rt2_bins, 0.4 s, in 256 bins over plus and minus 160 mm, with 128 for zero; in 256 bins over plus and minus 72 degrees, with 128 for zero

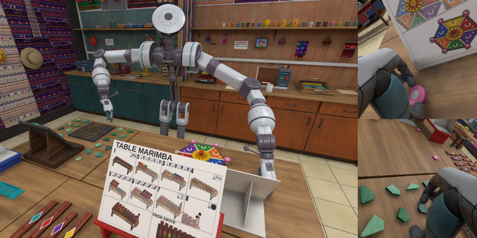R 422 -350 915, 1 0 -100, 74 67 0, 31, tips 24 22 136, 24 94 137, 9 54 93. L 643 779 804, -1 1 -100, -94 -34 1, 19, tips 24 -30 134, 25 -85 135, 8 -54 86. Base. Camera 1439 609 1536, -85 -32 -43, -35 94 1

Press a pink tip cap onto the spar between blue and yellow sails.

0 128 128 128 128 128 128 188 128 128 128 128 128 128 128 128 128 127 109 164 128 128 122 246 128 128 128 128 128 128 128 128 125 128 128 128
